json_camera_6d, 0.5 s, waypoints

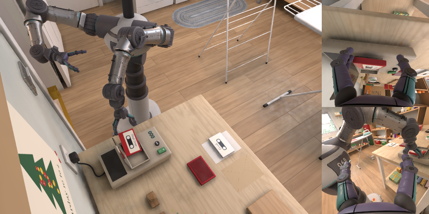R -335 -193 896, 99 16 -2, -16 87 -46, 83, tips 0 -50 96, 8 49 97, -8 49 97. L -145 85 887, 17 82 55, 86 -40 33, 75, tips 0 44 97, 8 -42 97, -8 -43 97. Camera 1707, 1 -58 -81
{"right": {"position": [-0.335, -0.193, 0.896], "rotation": [0.054, -0.459, -0.887, -0.157, 0.873, -0.461], "gripper": 0.083, "thumb": [0.000, -0.050, 0.096], "index": [0.008, 0.049, 0.097], "middle": [-0.008, 0.049, 0.097]}, "left": {"position": [-0.145, 0.085, 0.887], "rotation": [-0.487, -0.412, 0.770, 0.857, -0.398, 0.328], "gripper": 0.075, "thumb": [0.000, 0.044, 0.097], "index": [0.008, -0.042, 0.097], "middle": [-0.008, -0.043, 0.097]}}

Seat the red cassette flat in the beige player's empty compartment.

{"right": {"position": [-0.335, -0.194, 0.896], "rotation": [0.055, -0.459, -0.887, -0.157, 0.873, -0.462], "gripper": 0.083, "thumb": [0.000, -0.050, 0.096], "index": [0.008, 0.049, 0.097], "middle": [-0.008, 0.049, 0.097]}, "left": {"position": [-0.111, 0.093, 0.889], "rotation": [-0.473, -0.364, 0.802, 0.858, -0.398, 0.325], "gripper": 0.074, "thumb": [0.000, 0.044, 0.097], "index": [0.008, -0.042, 0.097], "middle": [-0.008, -0.042, 0.097]}}
